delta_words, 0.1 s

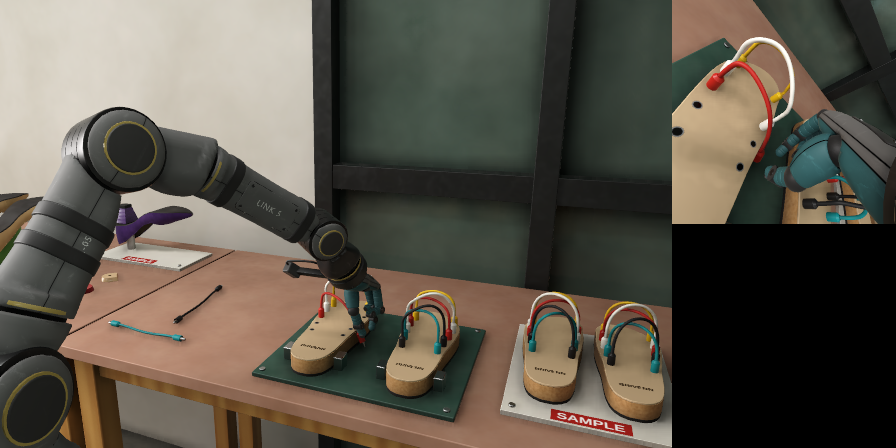R 50 405 849, 11 99 -7, 61 -1 79, 7, tips 12 25 104, 13 53 105, 5 37 63. Base. Camera 454, 0 26 97, 100 1 0

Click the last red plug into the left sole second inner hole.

R left 4 down 11 away 4 tipaway 1 ccw 1t500500500i500500500m499500500 B500500500
